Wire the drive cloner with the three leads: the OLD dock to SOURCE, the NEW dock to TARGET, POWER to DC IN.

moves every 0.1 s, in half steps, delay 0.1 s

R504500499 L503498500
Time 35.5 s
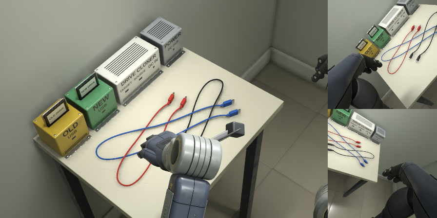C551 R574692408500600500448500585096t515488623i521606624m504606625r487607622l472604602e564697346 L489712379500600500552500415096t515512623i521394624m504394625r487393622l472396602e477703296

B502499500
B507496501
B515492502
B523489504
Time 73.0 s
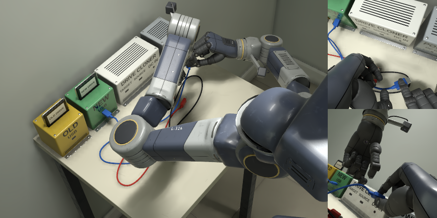C551 R500753494413547488452412502000t515536624i516554626m507545563r490543556l478542550e572739430 L497751484548580536584446508009t518470607i518436608m507456574r490460566l479461559e471710395

L517522517
L515518508
L511512504
L508508501
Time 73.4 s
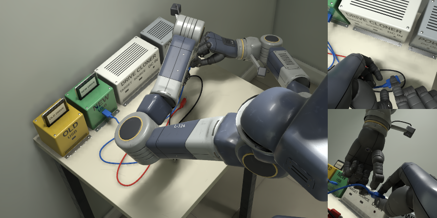C551 R500753494413547488452412502000t515536624i516554626m507545563r490543556l478542550e572739430 L500755487548580535584446508009t518470607i518436608m507456574r490460566l479461559e473712399

hold
hold
Lt500496500i500504500
Lt500495500i500505500
Li500505500
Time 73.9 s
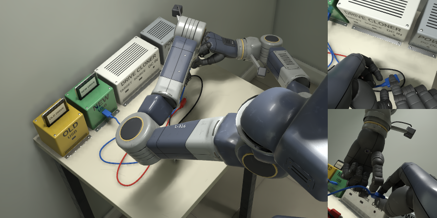C551 R500753494413547488452412502000t515536624i516554626m507545563r490543556l478542550e572739430 L501756488548580536584447508007t518469607i518437608m507456574r490460566l479461559e473713399

Li501505500
Lt500499500i501505500
Lt500499500i501505500
Lt500498500i500505500
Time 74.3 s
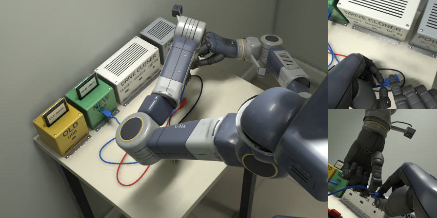C551 R500753494413547488452412502000t515536624i516554626m507545563r490543556l478542550e572739430 L501756488548580536584446508000t518465607i519444608m507456574r490460566l479461559e473713399

Lt500497500i499500500
Lt500496500i500499500
Lt500501499i500501499
Lt500499498i501505498m500500499r500500499
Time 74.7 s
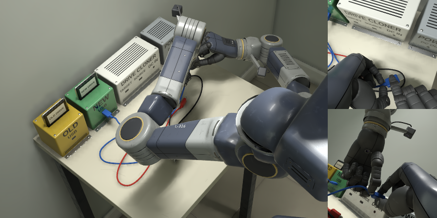C551 R500753494413547487452412502000t514536624i516554626m507545563r490543556l478542550e572739430 L501756488548580536584446508000t518463607i519444608m507456574r490460566l479461559e473713399

Lt500497497i501507497m500500497r500500497l500500497
Lm500500497l501500497
R502500499 Lm500500497r500500497
Lm500500497r500500497l501499498
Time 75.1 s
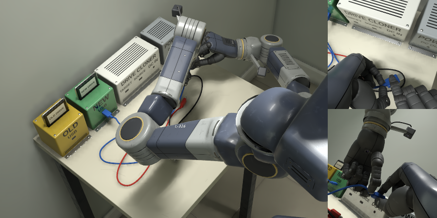C551 R500752494413547487452412502000t514536624i516554626m507545563r490543556l478542550e572739430 L501756488548580536584446508000t518463606i519447607m507456571r490460563l479461557e473713399

Lm500500497l500500498
Lm500500497r500500497l500500498
Lt500496498m500500497r500500497l500500498
Lm500500497l500499498
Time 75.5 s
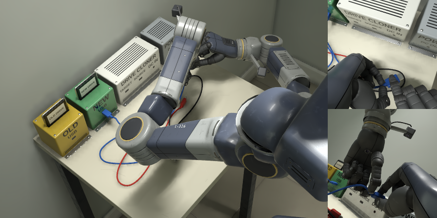C551 R500753494413547487452412502000t514536624i516554626m507545563r490543556l478542550e572739430 L501756488548580536584446508000t518463606i519447608m507456567r490460560l479460554e473713399

Rt503519493i504480492 Lm500500497r500499497l500499498
Rt501507498i501493498 Li501505498m500500497l500499498
Rt500499500i500501500 Lm500499498
Rt500498500i500502500 Lr499499499l500499499
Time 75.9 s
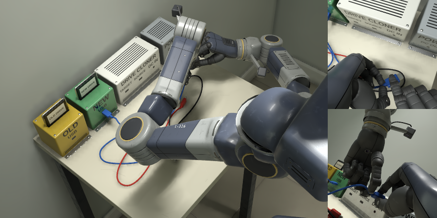C551 R500753494413547487452412502000t514536624i516555626m507545563r490543556l478542550e572739430 L501756488548580536584446508000t518463606i519447608m507456563r491459557l478459552e473713399

Rt500497500i500503500
Rt500496500i499504500 Lr499498499
Rt501492500i499510499m500500502r500498504l500498504 Lt500495498
Rt501495500i499508499m500499507r500499503l500499503
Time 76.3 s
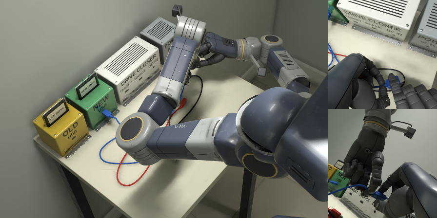C551 R500753493413547487452412502007t514531624i515560626m507545564r490543556l478541551e572739430 L501756488548580536584446508000t518463606i519447608m507455563r490457556l478458551e473713399

Rm500499505r500498507l501498506
Rr500499504l501499503
R504498499m500499504r500500504
R508496501r500500502l500500502
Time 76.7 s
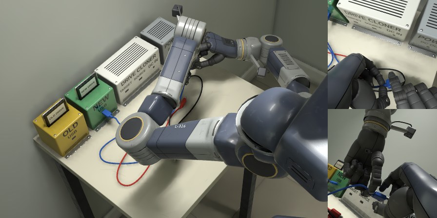C551 R500753494413547488452412502012t515528624i515566625m507543569r490541563l478539556e572739430 L501756488548580536584446508000t518463606i519447608m507455563r490457556l478458551e473713399

R514492501r500500502
R528484502i500499500m500500502r500500502
R542476504r500500502l501500502
R542478504m499501501r500499501e503502500
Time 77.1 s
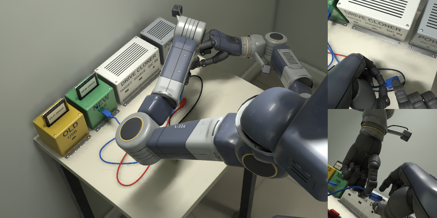C551 R504750494413547488452412502011t515528624i515566625m507542573r490541565l478539558e573739430 L501756488548580536584446508000t518463606i519447608m507455563r490457556l478458551e473713399

R531484503t500501500m499501501r500499501 L502498499500498500500
R514490507504498502500 L500500497500494503500
R498498513508496501500 L498500494498490507500
R481504524514492501500 L491502486495484512500e499488511
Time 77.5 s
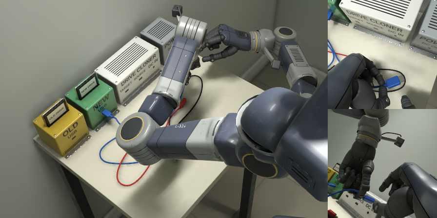C551 R509748496413547488453412499011t515528624i515566625m506543574r490540566l479539559e574740430 L500756487546581537585448510000t518463606i519447608m507455563r490457556l478458551e473713399

R471506534518490503500 L483506480491476518500e499484514
R466508547522490505500 L474510472488468523500
R461508553524490503500 L466514463486464527500
R463506549524490503500 L458518457486462527500
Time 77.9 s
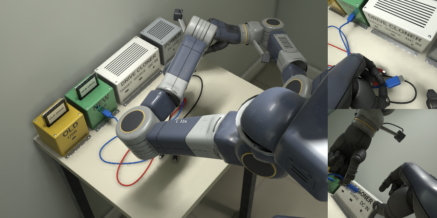C551 R501750506412547488456412481011t515529624i515566625m506543574r490540566l479539559e570735448 L493759481522590538587464534000t518463606i519447608m507455563r490457556l478458551e474711402

R469506541521492503500 L450522453486462527500
R479504531517492501500 L442524452486462530500e504500507
R484502521514494501500 L440526454486462530500e506498513
R490502513511496501500 L443526464487468524500
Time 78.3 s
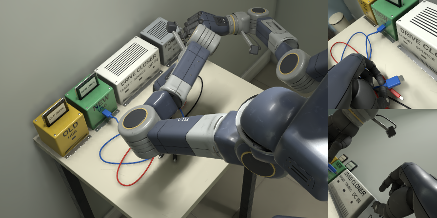C551 R496751513412547489459415468011t515529624i515566625m506543574r490540566l479539559e570731459 L482764472496595532580484558000t518463606i519447608m507455563r490457556l478458551e474711402

R495500507508498501500 L448524476491474518500m500500501r500500501l501501501
L456520485495484512500
R502498499 L467516491495492507500
R502498499 L479510497m500500502r500500501l500500501
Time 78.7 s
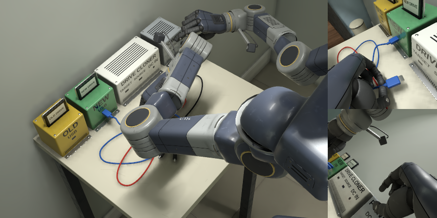C551 R494751515412547490460416463011t515529624i515566625m506543574r490540566l479539559e571729464 L469769467479595523570498572000t518463606i519447608m507455564r490457557l479459552e475712403

L490504501
L496502501
hold
hold
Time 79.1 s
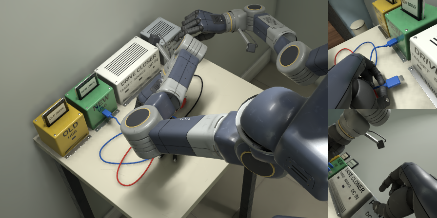C551 R494751515412547490459416463011t515529624i515566625m506543574r490540566l479539559e571729464 L468770468479595523570498572000t518463606i519447608m507455566r490458558l478459553e475713403

hold
Li501505497m500500499
hold
R500496497 Lm500500498r500500498l500499499
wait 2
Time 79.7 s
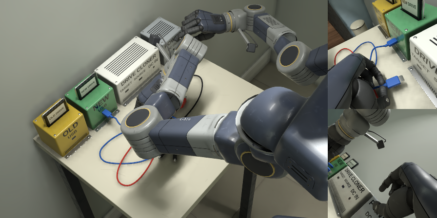C551 R494751515412547490459416463011t515529624i515566625m506543574r490540566l479539559e571729464 L468770468479595523570498572000t518463606i519447608m507455565r490458557l478459552e475713403

hold
L498498501501496502500
L492496506500494503500
L485496513497492503500
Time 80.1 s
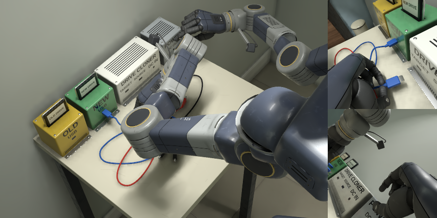C551 R494751515412547490459416463011t515529624i515566625m506543574r490540566l479539559e570729464 L467770468478595522568499573000t518463606i519447608m507455564r490458556l478458552e476712404

L481496518497490503500
L480498520498488504500e513486531
L480498517500490503500
R503498497 L483496514
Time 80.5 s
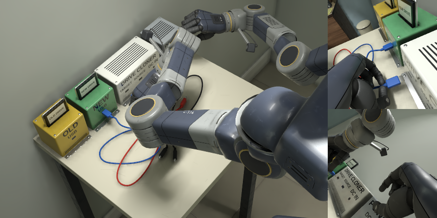C551 R494751515412547490459416463011t515529624i515566625m506543574r490540566l479539559e570729464 L462770472474595519563501578000t518463606i519447608m507455564r490458556l478458552e478711409

L488498510500498500500
L492498506
L494498505
L494498505
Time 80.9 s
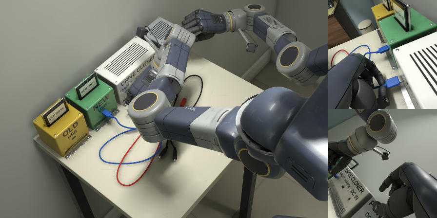C551 R494751515412547490460416463011t515529624i515566625m506543574r490540566l479539559e570729464 L460770474474595518561502579000t517463606i519447608m507455564r490458556l478458552e479709412

L497498505
hold
L497498503
hold
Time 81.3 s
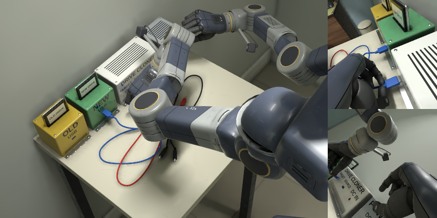C551 R494751514412547490460416463011t515529624i515566625m506543574r490540566l479539559e571729464 L460770475474595518561502579000t516463606i519447608m507455564r490458556l478458552e479709412

hold
L496498501497500503500t502493497i501508496
L494498502495500504500t503491495i502510494r500499500
L495496504l501500499
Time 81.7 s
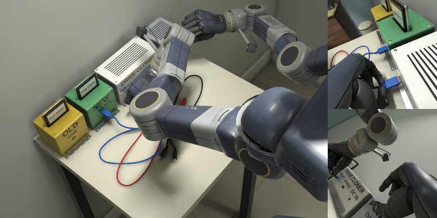C551 R494751515412547490460416463011t515529624i515566625m506543574r490540566l479539559e571729464 L459770475473595516561504579000t516463606i519447608m507455564r490457556l478458552e480709413

L494496505t503490495m500499499
L491498508
L488498510
L486496512
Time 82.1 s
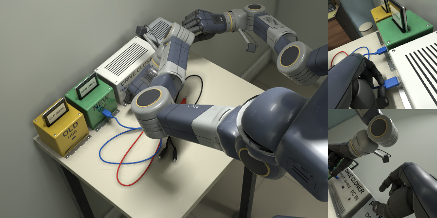C551 R494751514412547490460416463011t515529624i515566625m506543574r490540566l479539559e571729464 L459770475473595516561504579000t515463606i519447608m507455563r490457556l478458551e481709414

L485496513
L486496512
L486496512
L485498513
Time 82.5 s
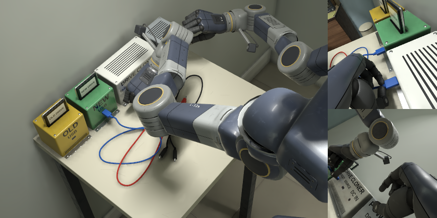C551 R495751514412547490460416463011t515529624i515566625m506543574r490540566l479539559e571729464 L458770476473595515561504579000t515463606i519447608m507454563r490457556l478458551e481709415

hold
hold
L496498498
L504498489l499500500
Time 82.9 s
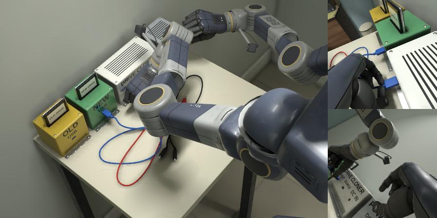C551 R495751514412547490460416463011t515529624i515566625m506543574r490540566l479539559e571729464 L458770476473595516561504579000t515463606i519447608m507454563r490457556l478458551e481709415

L505498488t503494496i501505496m499500502r500501502l500501501
L505498490t502501499i500496499m499502507r500504504l501502505
Lt501505500i499490500m500501507r500502508l501501505
Lt501506501i499489501m500501508r500501507l501502507
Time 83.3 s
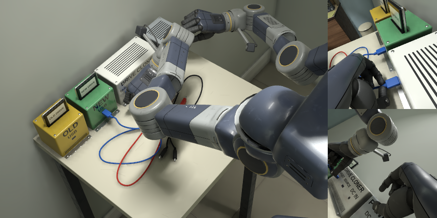C551 R494751515412547490459416463011t515529624i515566625m506543574r490540566l479539559e570729464 L459770475473595516561504579000t518465606i519444607m506456568r490460561l479460555e480710413

Lt500506501m500500505
Lt500502500i499497500m500501504r500500502
Lm500500502r500500501l500500501
Li500501500r500500501
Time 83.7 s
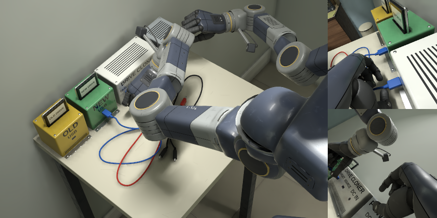C551 R494751515412547490459416463011t515529624i515566625m506543574r490540566l479539559e570729464 L459770474473595516561504579008t518470607i518436608m506457574r490460565l479461559e480710413

L505492496
L508484494e494490500
L514470491e492486499
L520460486e489486493
